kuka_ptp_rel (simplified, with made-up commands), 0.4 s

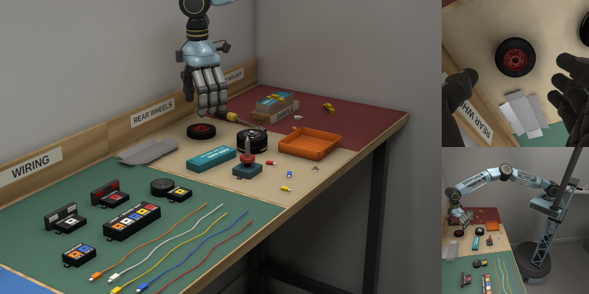R joints -37 76 49 53 -51 70 -126, 558 743 102, -1 -1 -100, -92 -39 1, 104, tips 0 -65 176, 30 63 178, 0 62 178, -30 62 178. Torso joints 636. Base. Camera -1209 875 712, 92 -10 -39, -11 -99 -2

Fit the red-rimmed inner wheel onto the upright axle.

PTP_REL {A1 -0.42, A2 1.56, A3 -0.78, A4 -0.63, A5 -0.26, A6 -1.29, A7 -0.11}
GRIP(103.6)
